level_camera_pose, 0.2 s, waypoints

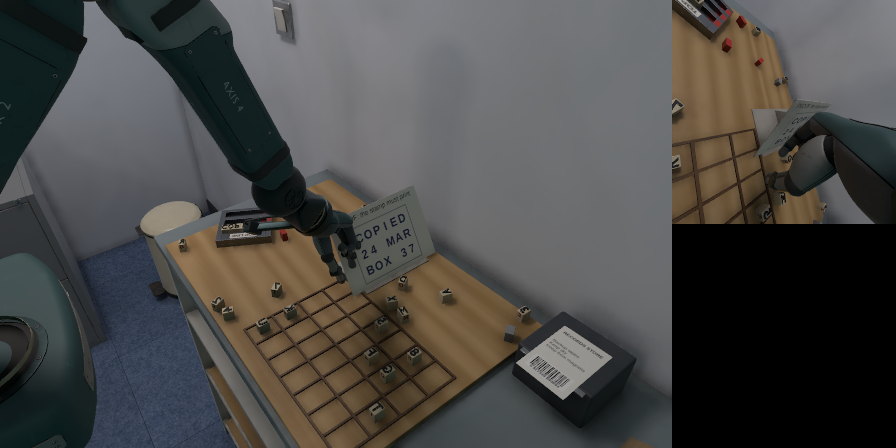R -17 554 641, 23 95 -19, 43 7 90, 16, tips 15 25 125, 15 69 126, 6 43 74. Base. Camera 655, -4 58 81, 100 6 0
R496639410523595481543507590016t500500500i500500500m500500500 B500500500

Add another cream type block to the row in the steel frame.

R511640415523595480547507588016t500499500
